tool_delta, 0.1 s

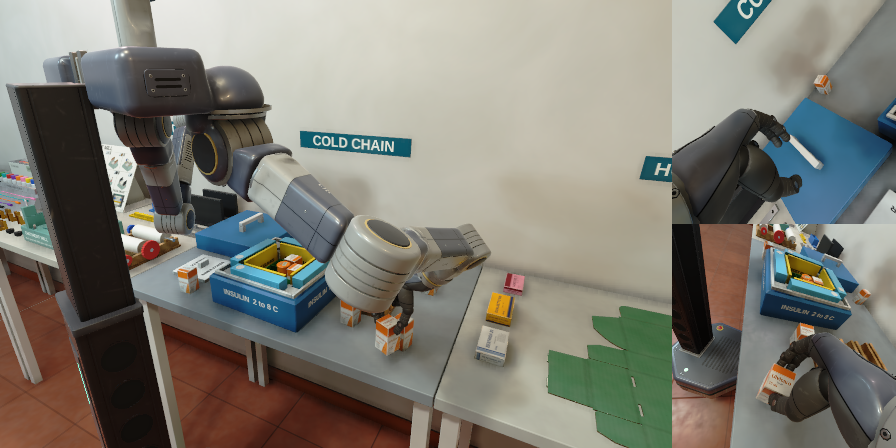R 110 492 689, -20 97 -16, -61 0 79, 33, tips 15 23 124, 24 71 125, 7 71 125, -10 43 56, -22 42 51. L -345 337 1261, 0 100 0, -74 0 -68, 48, tips 15 -15 124, 23 -78 125, 6 -78 125, -10 -40 66, -21 -39 60. Base. Camera 589, 0 36 93, 100 0 0

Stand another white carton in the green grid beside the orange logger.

R514519456498500506486t500511498i499496499m500494498r500500500l500500500 L500500500500500500501t500501500i500500500m501500500r500500500l501500500 B500500500
